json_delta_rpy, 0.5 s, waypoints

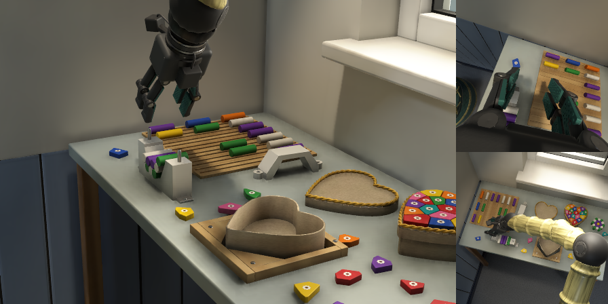R 777 -42 915, 22 53 -82, 93 -38 1, 58. Camera -123 -899 1295, 73 58 -35, 63 -78 1

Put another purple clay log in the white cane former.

{"arm": {"position": {"x": 97.1, "y": 102.7, "z": -18.6}, "rotation": {"roll": 0.1, "pitch": -0.4, "yaw": -0.2}}}
